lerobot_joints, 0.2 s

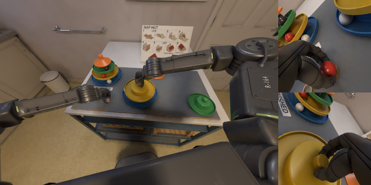R joints 104 43 -112 117 56 -57 72, 516 -100 112, 1 0 -100, 96 28 1, 27, tips 13 18 105, 20 58 106, 6 57 106, -9 35 47, -18 35 43. L joints 79 48 -98 119 40 -62 70, 496 117 33, 0 0 -100, -96 26 0, 30, tips 13 -17 105, 20 -60 106, 6 -59 106, -9 -33 56, -18 -33 50. Torso joints 682. Base. Head -11 52. Camera 128 -15 525, 61 -12 -78, -20 -98 0
{"right_j1.pos": 103.5, "right_j2.pos": 42.5, "right_j3.pos": -112.3, "right_j4.pos": 117.4, "right_j5.pos": 55.8, "right_j6.pos": -57.1, "right_j7.pos": 72.4, "right_grip.pos": 34, "right_thumb_x.pos": 12.8, "right_thumb_y.pos": 17.6, "right_thumb_z.pos": 104.6, "right_index_x.pos": 20.5, "right_index_y.pos": 58.0, "right_index_z.pos": 105.9, "right_middle_x.pos": 5.7, "right_middle_y.pos": 57.0, "right_middle_z.pos": 105.6, "right_ring_x.pos": -8.6, "right_ring_y.pos": 34.7, "right_ring_z.pos": 47.4, "right_little_x.pos": -18.2, "right_little_y.pos": 34.8, "right_little_z.pos": 42.8, "left_j1.pos": 78.7, "left_j2.pos": 47.7, "left_j3.pos": -98.3, "left_j4.pos": 118.7, "left_j5.pos": 39.9, "left_j6.pos": -62.4, "left_j7.pos": 69.7, "left_grip.pos": 37, "left_thumb_x.pos": 12.8, "left_thumb_y.pos": -17.2, "left_thumb_z.pos": 104.9, "left_index_x.pos": 20.3, "left_index_y.pos": -60.2, "left_index_z.pos": 105.7, "left_middle_x.pos": 5.5, "left_middle_y.pos": -59.0, "left_middle_z.pos": 105.5, "left_ring_x.pos": -8.6, "left_ring_y.pos": -33.4, "left_ring_z.pos": 55.7, "left_little_x.pos": -18.2, "left_little_y.pos": -32.7, "left_little_z.pos": 50.1, "t1.pos": 682.0, "forward.pos": 0.0, "left.pos": 0.0, "turn_left.pos": 0.0, "pan.pos": -11.5, "tilt.pos": 51.5}

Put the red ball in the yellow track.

{"right_j1.pos": 106.3, "right_j2.pos": 44.4, "right_j3.pos": -111.0, "right_j4.pos": 118.7, "right_j5.pos": 59.7, "right_j6.pos": -58.6, "right_j7.pos": 70.2, "right_grip.pos": 44, "right_thumb_x.pos": 12.8, "right_thumb_y.pos": 12.6, "right_thumb_z.pos": 104.6, "right_index_x.pos": 20.5, "right_index_y.pos": 65.0, "right_index_z.pos": 105.9, "right_middle_x.pos": 5.7, "right_middle_y.pos": 64.0, "right_middle_z.pos": 105.6, "right_ring_x.pos": -8.6, "right_ring_y.pos": 34.7, "right_ring_z.pos": 48.4, "right_little_x.pos": -18.2, "right_little_y.pos": 34.8, "right_little_z.pos": 43.8, "left_j1.pos": 81.6, "left_j2.pos": 46.2, "left_j3.pos": -96.5, "left_j4.pos": 118.9, "left_j5.pos": 44.3, "left_j6.pos": -64.6, "left_j7.pos": 67.9, "left_grip.pos": 18, "left_thumb_x.pos": 12.7, "left_thumb_y.pos": -18.8, "left_thumb_z.pos": 104.7, "left_index_x.pos": 19.3, "left_index_y.pos": -58.2, "left_index_z.pos": 104.7, "left_middle_x.pos": 5.5, "left_middle_y.pos": -58.0, "left_middle_z.pos": 104.5, "left_ring_x.pos": -8.7, "left_ring_y.pos": -33.4, "left_ring_z.pos": 55.6, "left_little_x.pos": -18.0, "left_little_y.pos": -32.6, "left_little_z.pos": 50.1, "t1.pos": 682.1, "forward.pos": 0.0, "left.pos": 0.0, "turn_left.pos": 0.0, "pan.pos": -11.4, "tilt.pos": 51.5}
